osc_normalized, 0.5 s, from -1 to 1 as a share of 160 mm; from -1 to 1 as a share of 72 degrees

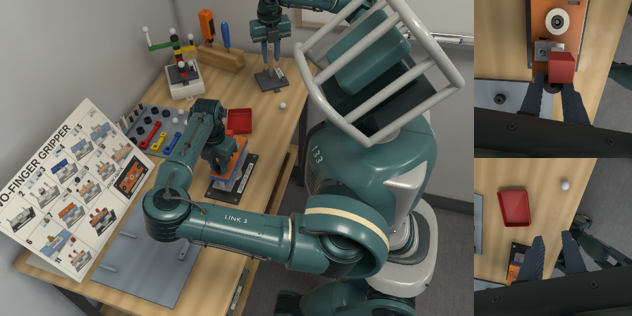R 353 -358 256, 1 0 -100, -86 -50 -1, 24. L 401 -8 124, 1 0 -100, -99 16 -1, 24. Base. Camera 37 580 931, 30 -59 -75, -93 -35 -10

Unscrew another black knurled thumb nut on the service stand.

[0.000, 0.000, 0.000, 0.000, 0.000, 0.000, 0.57, 0.002, 0.000, 0.001, -0.004, -0.001, 0.508, 0.30, 0.000, 0.000, 0.000]
